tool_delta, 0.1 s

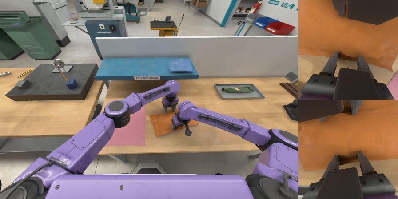R 181 616 264, -1 100 5, 95 0 30, 56. L 143 616 375, 6 98 -18, -95 1 -31, 56. Base. Head 0 52. Camera 635, 0 79 62, 100 0 0

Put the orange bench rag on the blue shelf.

R500500501 L500500504 B500500500
